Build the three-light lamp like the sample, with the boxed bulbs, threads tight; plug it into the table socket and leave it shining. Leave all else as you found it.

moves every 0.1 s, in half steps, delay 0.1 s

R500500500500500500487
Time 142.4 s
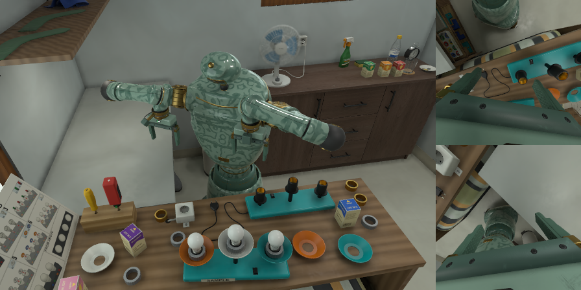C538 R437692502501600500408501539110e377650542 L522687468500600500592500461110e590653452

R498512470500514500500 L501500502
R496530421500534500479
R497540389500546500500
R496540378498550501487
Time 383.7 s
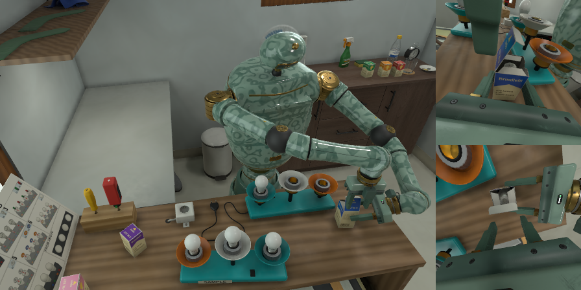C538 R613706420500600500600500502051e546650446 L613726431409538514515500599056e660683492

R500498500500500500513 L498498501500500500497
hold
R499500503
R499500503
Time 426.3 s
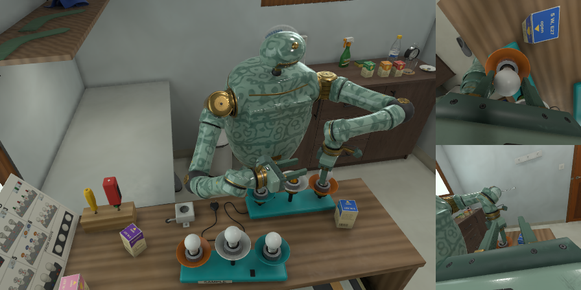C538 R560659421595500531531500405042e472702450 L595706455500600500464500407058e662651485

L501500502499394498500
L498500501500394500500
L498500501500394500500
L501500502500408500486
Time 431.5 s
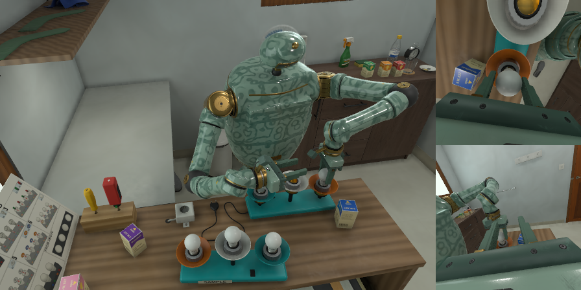C538 R560659421595500531531500405042e472702450 L595706456500600500480500598049e660634485

L499498498500590500500
L499498498498598501494
L498498496498598501500
L498498496498596501500
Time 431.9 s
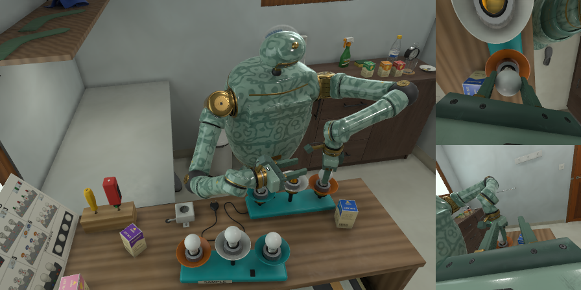C538 R560659421595500531531500405042e472702450 L595706456500600501544499590048e659631485

L498498496498586501500
L498496496498576501500
L498496496498572501500
L497496495498566501500
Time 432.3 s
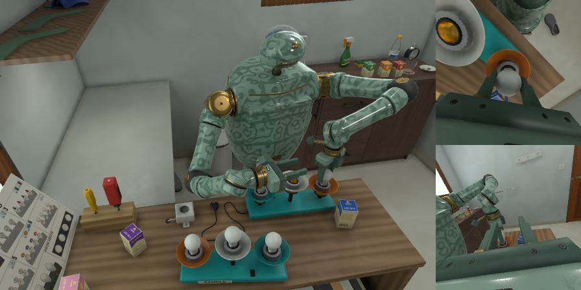C538 R560659421595500531531500405042e472702450 L595706456501600501588499548048e658628485

L497496495499542503500
L497496495499518503500
hold
hold
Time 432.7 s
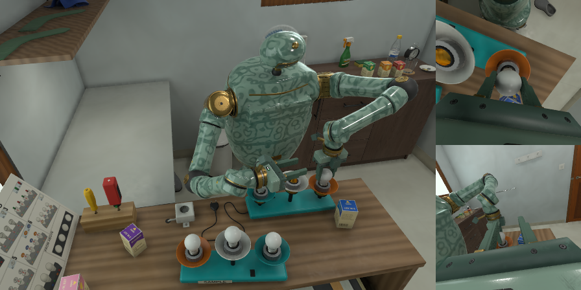C538 R560659421595500531531500405042e472702450 L595706456501600502597499526048e657628485

L500500500500500500500
hold
hold
hold
L500500500
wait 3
L500500500500500500510
hold
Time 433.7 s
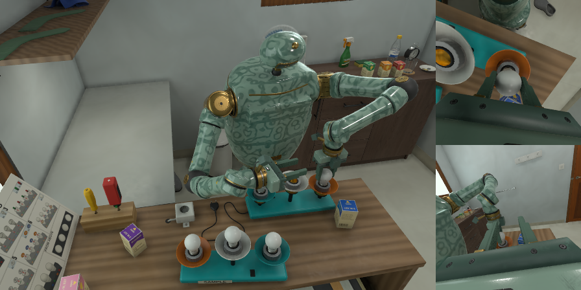C538 R560659421595500531531500405042e472702450 L595706456501600502597499526056e658628485

hold
R492500484496500513500 L498468501496502502500
R480500456489500532500 L496422497496504502504
R467500440486500543500 L490404480498484501500
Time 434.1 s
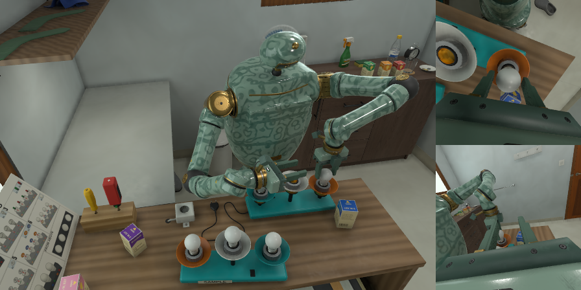C538 R558659417594512531532500405042e470695445 L595698456500600500597500525062e658623488

R458500436485500546500 L484416456500452500504
R450502442486500548500 L478446430500430500500
R442506451486502548500 L472480409500422500504
R430510468483502547500 L469508399498420501500
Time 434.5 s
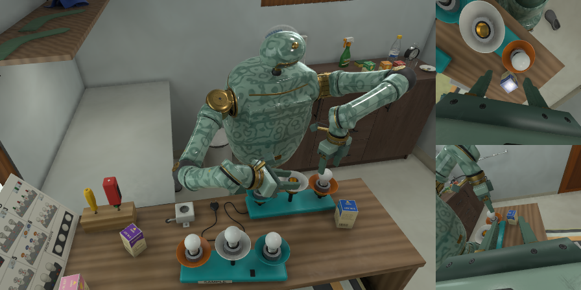C538 R548659404584546528532501405042e464673436 L591686441500600500576500565070e650619483

R422512488483500547500 L469528399498420501500
R421516509486500548500 L473546408497420499500
R425520525486500548500 L478564417497420499500
R430522535486500548500 L483568441497434499500
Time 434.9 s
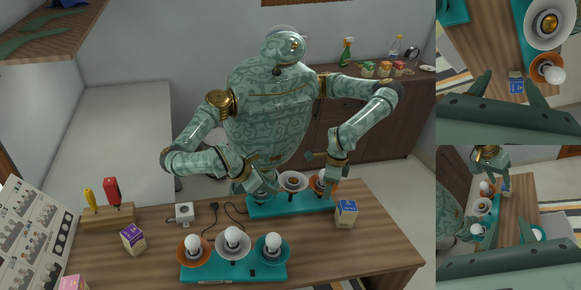C538 R531663405562575521531501405042e454660438 L585696421500600500525500597070e636628472

R434520543485500546500 L492562471497458499500
R437520548485500546500 L500542491497478499500
R440520551486500548500 L500518500
R442520554486498548500 L500504500
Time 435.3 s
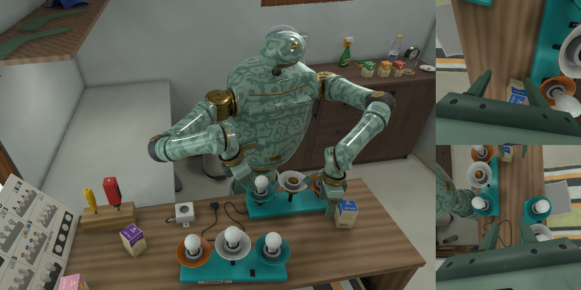C538 R517668414532594511530500405042e446652443 L584705417501600500504500600070e633634470

R444520553486498548500
R452516547487500540500
R465510538491500531507
R450516516494480519500
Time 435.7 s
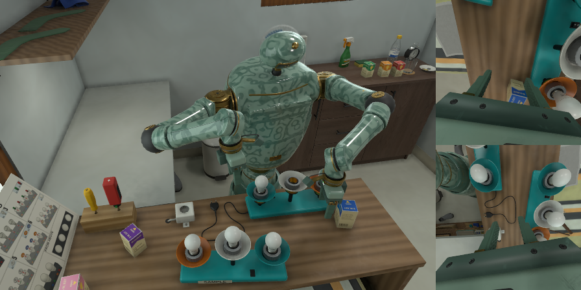C538 R506672424503600501530500405048e442646446 L584705417501600499504501600070e633634470

R415526492499448507508
R391532479501430502500
R384532476500424500507
R386528475500424500500
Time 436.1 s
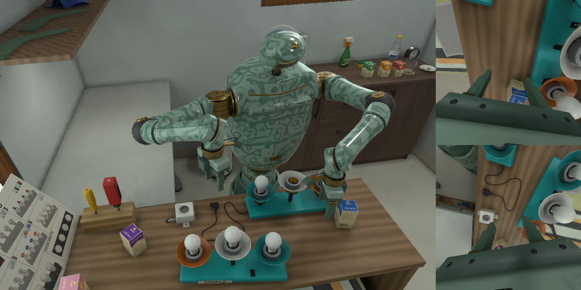C538 R484678420500600500570500429063e429646460 L584705417501600499504501600070e633634470

R386526475500424500508
R385528473500424500500
R383528472500424500504
R383528472498424501500
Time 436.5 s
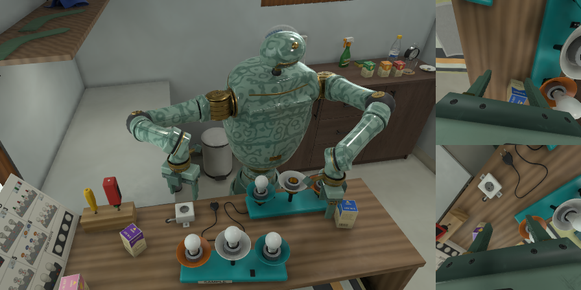C538 R459685414500600501598500478075e422648473 L584705417501600499504501600070e633634470

R385530473498424501500
R385532473498424501500
R385536473498424501500
R392546472498424501500
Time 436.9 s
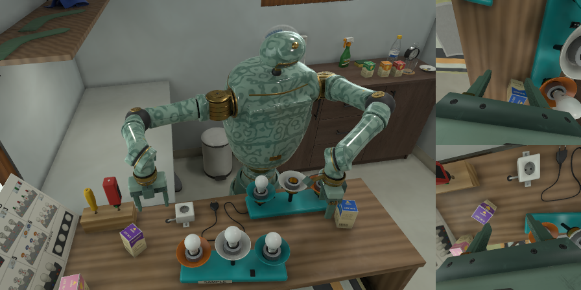C538 R434692408500600500594500535075e420649478 L584705417501600499504501600070e633634470

R397558474498426501500
R425562480498440501500
R461558490498460501500
R487538496498480501500
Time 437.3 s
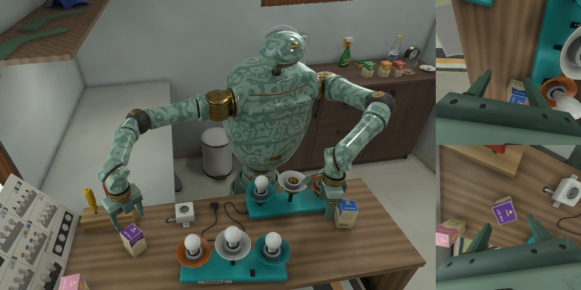C538 R418705404500600500570500572075e421649476 L584705417501600499504501600070e633634470

R496516497498492501500
hold
hold
hold
R502528499500498500492
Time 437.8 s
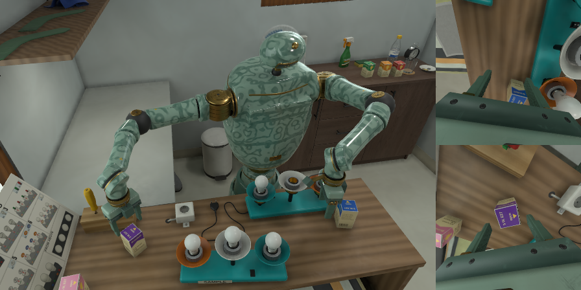C538 R417707404500600500567500574075e421650476 L584705417501600499504501600070e633634470

R501556497500498500491
R499562498500498500500
R500550500
R501530502
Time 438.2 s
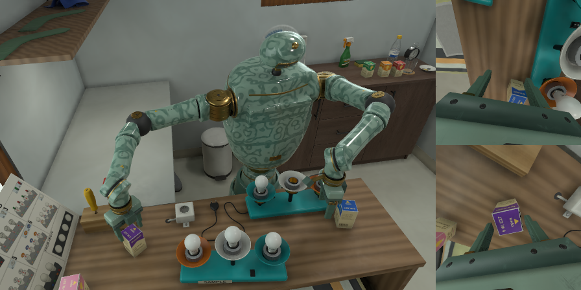C538 R417718403500600500566500575066e422651474 L584705417501600499504501600070e633634470

R501514502
hold
R500500500
R500498500500500500486
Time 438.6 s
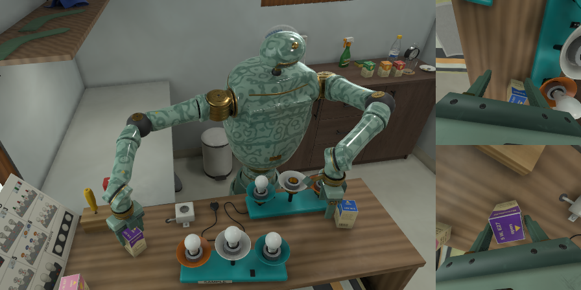C538 R417721403500600500566500575066e422651474 L584705417501600499504501600070e633634470

hold
hold
hold
hold
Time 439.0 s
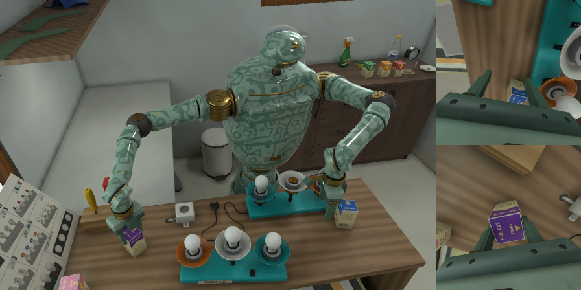C538 R417721403500600500566500575055e422651474 L584705417501600499504501600070e633634470

hold
R501450502500502500500 L544482516
R507402501500504500500 L588462532500498500500
R530380505500510500500 L605452539
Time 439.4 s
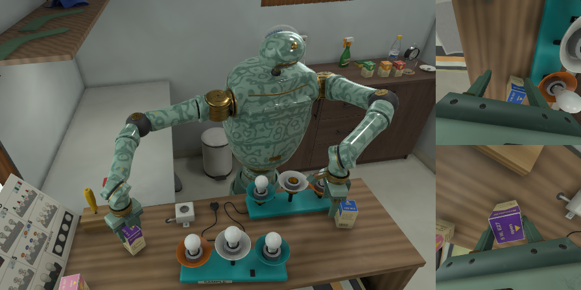C538 R418711403500600500567500574055e421650475 L593701420501600499504501600070e641631474

R548384507500514500500 L602450538501498502500
R568400506500516500500 L599450535
R589412507500516500500 L601454536
R606426509500516500500 L604472537
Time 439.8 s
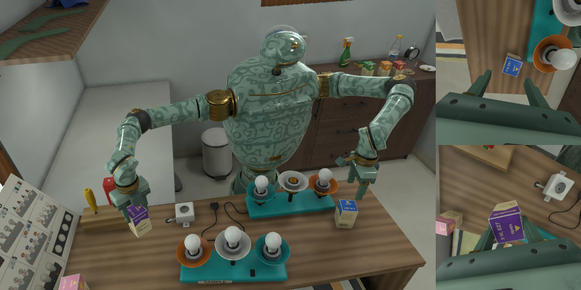C538 R432689404500600499575500566054e421648475 L615691428500600499503501600070e658624487

R615438509500516500500 L599492535501498502500
R619450509502518499500 L564520524
R622460510502516499500 L525538510
R623468512502516499500 L505530502
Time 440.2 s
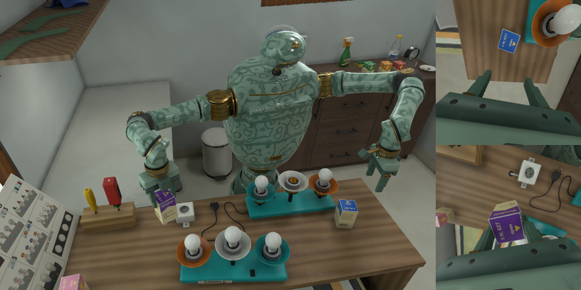C538 R457678407500600499583501556054e425648467 L629694433499600499502501600070e667626495

R624472511502516499500e534484443
R627476512500516500500e542480438
R628482513500516500500e547482438
R630490512502516499500e555480436
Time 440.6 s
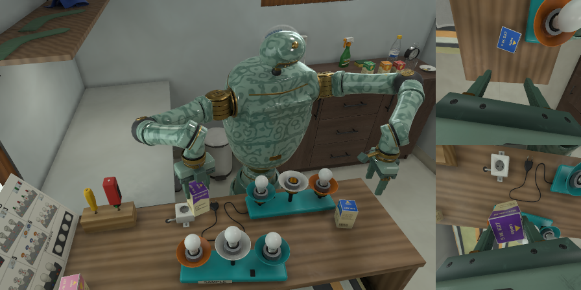C538 R485673409499600500589501546054e435645454 L629695433500600499502501600070e667627495

R629494511499516498500
R630498512499516498500
R629502511499516498500e584494435
R627508512500516500500e593494439
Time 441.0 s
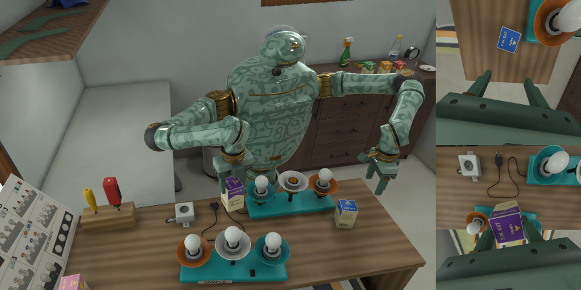C538 R512672412499600499594501534055e451642440 L629695433500600499502501600070e667627495

R627514512500516500500
R627520512499516498500
R627526512501516497500e603510461
R624532511499516498500
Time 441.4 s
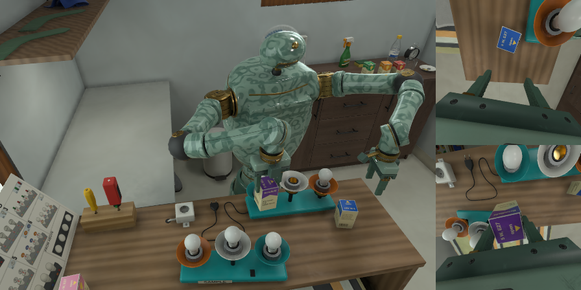C538 R540677414499600500597501523055e473643429 L629695433500600499502501600070e667627495

R623538512499516498500
R618550512499516498500
R613560510499516498500
R601576509499516498500
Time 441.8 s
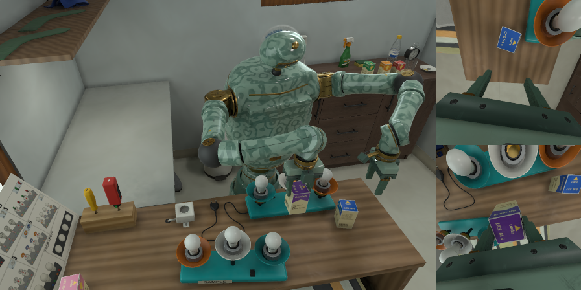C538 R565687417499600500599501511055e496649426 L629695433500600499502501600070e667627495

R588590509499516498500e575550507
R564604508499516498500
R540610504499514498500
R520594503499508498500e512550510
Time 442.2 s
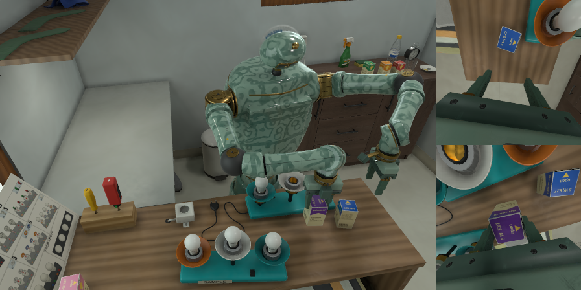C538 R580709418499600500600501499055e509662428 L630695433500600499502501600070e667627495

R506568504e501530506
R501544502
R498530501499500498500
R500518500
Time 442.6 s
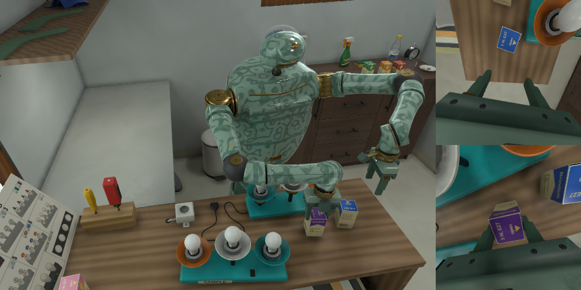C538 R581720418500600500600500498055e509667430 L629695433500600499502501600070e667627495

R500512500
hold
hold
R499500503
hold
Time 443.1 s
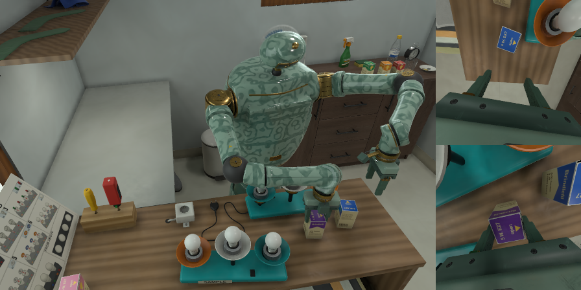C538 R581722418500600500600500498055e509668430 L629695433500600499502501600070e667627495

hold
hold
R500500500500500500511
hold
hold
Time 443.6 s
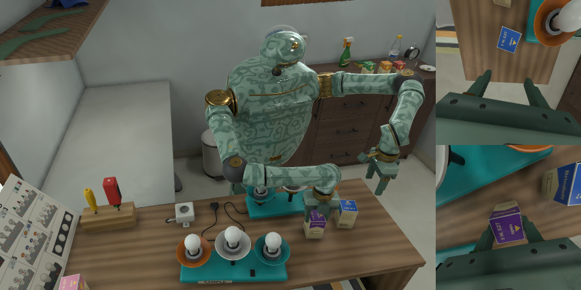C538 R581722418500600500600500497065e509668430 L629695433500600499502501600070e667627495

hold
R500476500498498501500
R501438497498496501500
R507428483488486499503
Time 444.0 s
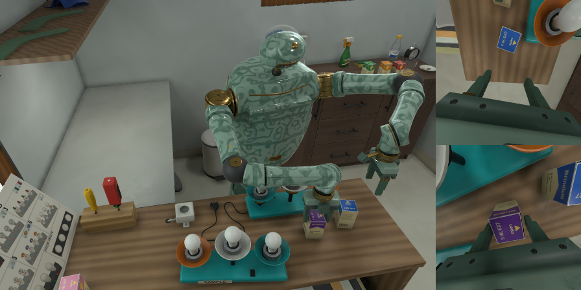C538 R581718418500600499600500499065e509664429 L629695433500600499502501600070e667627495

R514450461475468499500
R520470447467454497500 L489500496502482499500
R522474442465452493500 L473502491502450499500
R517472440468452489505 L458502488500428500500
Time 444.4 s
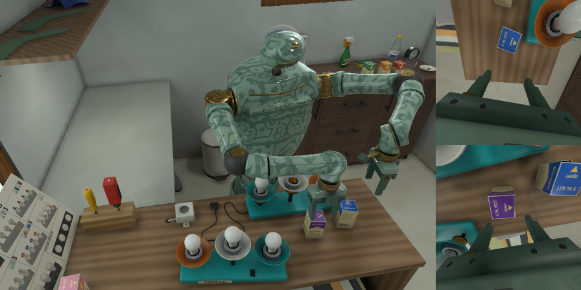C538 R584708409505598481597500524068e510657428 L628696432500600500491500600070e665627493

R512472440468450485500 L453500488500420500500
R499478453469450482500 L456500489502420499500
R479488472469452480500 L455498487500420500500
R466500495472452476504 L455498487500420500500
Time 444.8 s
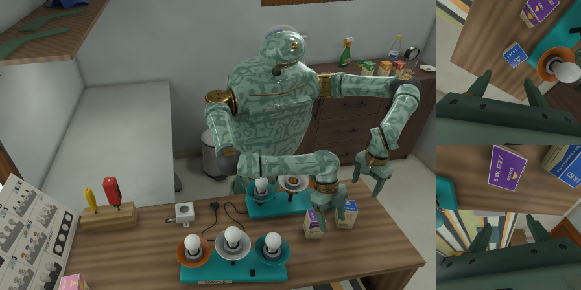C538 R586703397526589463581500558073e497659427 L618696429501600500437500578070e660629487

R464508518474452475500 L455498487500420500500
R467512537477452472500 L456498489500420500500
R472516546480450470500 L456496489500420500500
R475516548484450468500 L456496489500420500500
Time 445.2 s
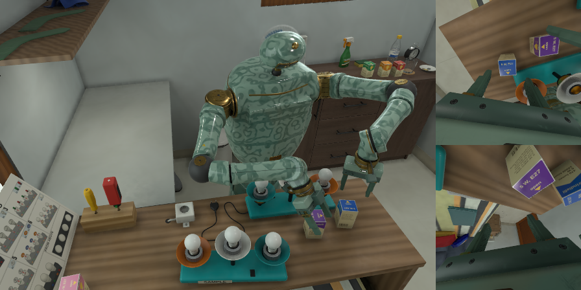C538 R578705402557573463555500584077e472670432 L608696426500600500404500527070e654630482

R477516552487450466500 L455498487500420500500
R480516553490452467500 L456500489501424502500
R482516552494456467500e444520540 L461500489501428502500
R485516546496462471500e462524535 L463500490500430500500
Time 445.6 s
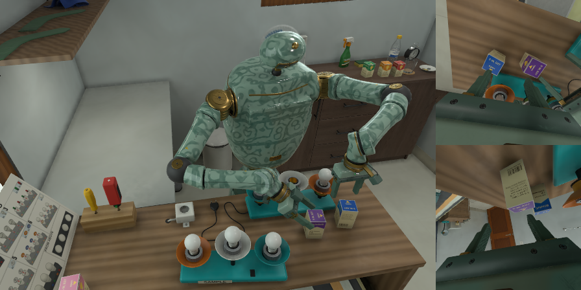C538 R573708413582554482521501598077e456677441 L599696423500600500405500469070e647632477

R489518530498474479500e480526526 L461504489500428500500
R493520517500484487500e493524517 L458508488500422500500
R498514510501492493500e497514508 L458512488500420500500
L462518488500420500500
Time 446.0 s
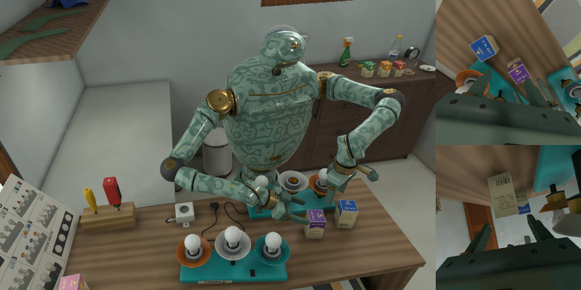C538 R570712418591541497504500600077e453681445 L590697420500600500437500422070e640635472

L469528491500420500500
L478534493500426500500
L487538497500446500500
L496534500500470500500
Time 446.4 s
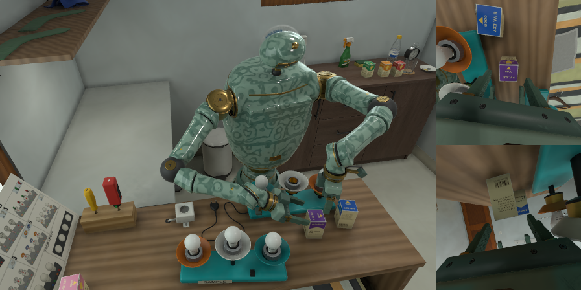C538 R570713419591541497503500600077e453681445 L584703418500600500488500401070e636641469

L501518502500488500500
L501504502
hold
hold
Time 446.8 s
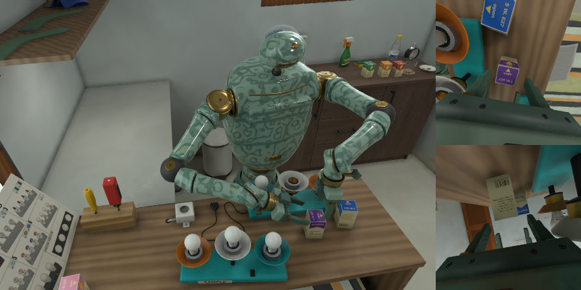C538 R571713419591541497503500600077e453681445 L583707418500600500497500400070e636643469

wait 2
R503504501500500500497
R518526500500498500500
R531546500
R531546500
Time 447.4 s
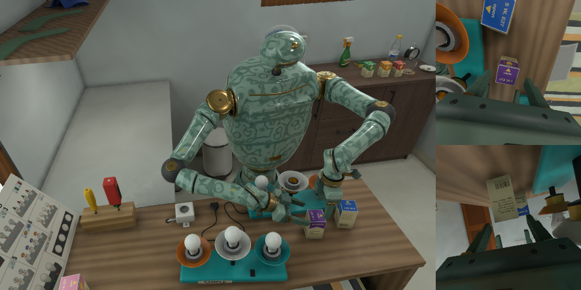C538 R573717419591541498502500600074e457685445 L583707418500600500497500400070e636643469

R525536501498500501500
R519528502
R515522499500500500497
R509512500
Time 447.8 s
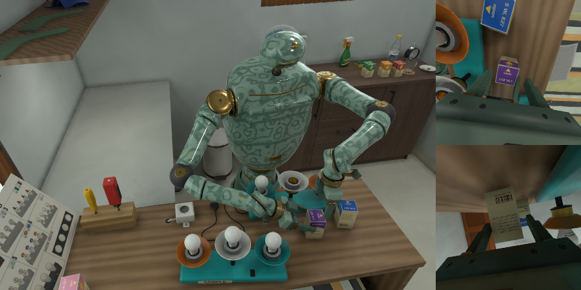C538 R579724418591541498502500600074e462689444 L583707418500600500497500400070e636643469

R503504501
hold
R498498501500500500497
hold
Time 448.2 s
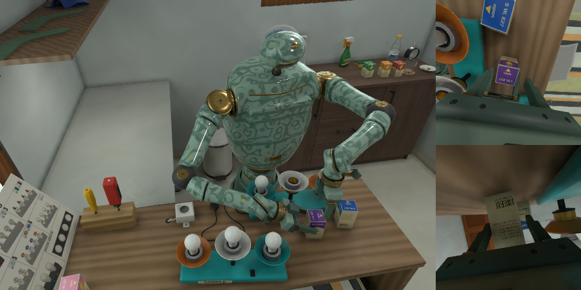C538 R579726418591541498502500600068e463689445 L583707418500600500497500400070e636643469

R501500502500500500497
R501500502
R500498500500500500497
R500498500
